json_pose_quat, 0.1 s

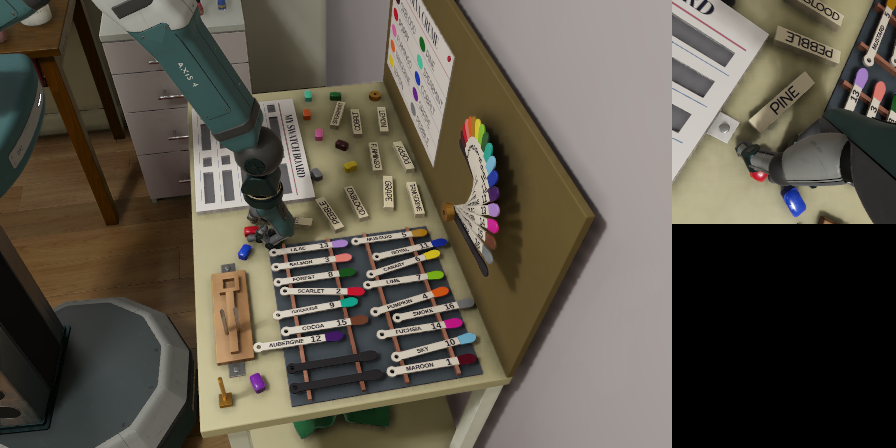R 497 -75 805, -59 9 -80, 79 -12 -60, 0, tips 62 42 114, 20 43 119, 5 40 64. Base. Camera 556 -781 1633, 9 66 -75, 99 -12 2
{"arm": {"position": [0.497, -0.075, 0.805], "rotation": [0.240, -0.720, -0.617, 0.206], "gripper": 0.000, "thumb": [0.062, 0.042, 0.114], "index": [0.020, 0.043, 0.119], "middle": [0.005, 0.040, 0.064]}, "base": [0.000, 0.000, 0.000]}

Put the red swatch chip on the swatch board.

{"arm": {"position": [0.496, -0.075, 0.808], "rotation": [0.241, -0.720, -0.617, 0.207], "index": [0.021, 0.049, 0.121]}}
